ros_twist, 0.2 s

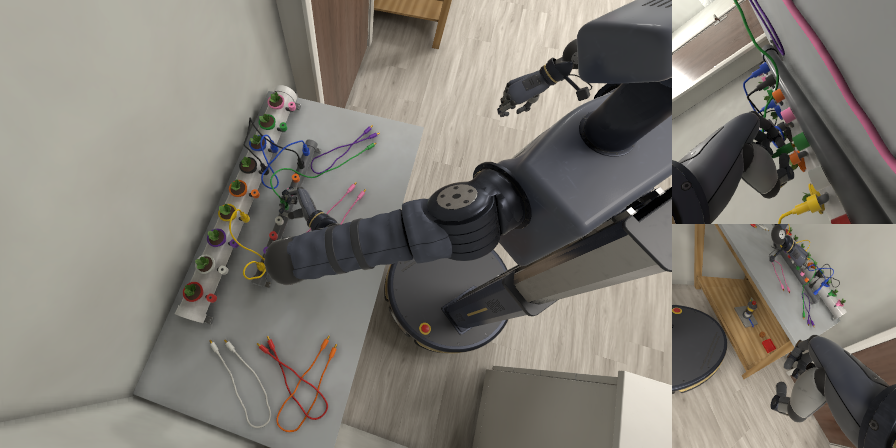R 308 -280 139, 0 0 -100, 34 94 0, 12, tips 18 28 107, 18 66 108, 6 44 74, -10 41 66, -21 39 60. L 478 445 86, 64 75 -17, -77 64 -1, 1, tips 17 -35 105, 18 -57 108, 7 -45 63, -10 -43 56, -22 -42 51. Base. Camera -9 483 1106, 30 -13 -94, -54 -84 -5

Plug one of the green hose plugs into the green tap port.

right_twist: {linear: {x: 0.000, y: 0.000, z: 0.000}, angular: {x: 0.00, y: 0.00, z: 0.00}}
right_gripper: {position: 0.011}
right_thumb: {thumb_x: 0.000, thumb_y: 0.000, thumb_z: 0.000}
right_index: {index_x: 0.000, index_y: 0.000, index_z: 0.000}
right_middle: {middle_x: 0.000, middle_y: 0.000, middle_z: 0.000}
right_ring: {ring_x: 0.000, ring_y: 0.000, ring_z: 0.000}
right_little: {little_x: 0.000, little_y: 0.000, little_z: 0.000}
left_twist: {linear: {x: -0.001, y: -0.001, z: 0.016}, angular: {x: 0.00, y: 0.00, z: 0.00}}
left_gripper: {position: 0.001}
left_thumb: {thumb_x: -0.009, thumb_y: 0.051, thumb_z: 0.021}
left_index: {index_x: -0.010, index_y: -0.051, index_z: 0.026}
left_middle: {middle_x: 0.000, middle_y: 0.000, middle_z: 0.000}
left_ring: {ring_x: 0.000, ring_y: 0.000, ring_z: 0.000}
left_little: {little_x: 0.000, little_y: 0.000, little_z: 0.000}
cmd_vel: {linear: {x: 0.000, y: 0.000}, angular: {z: 0.00}}
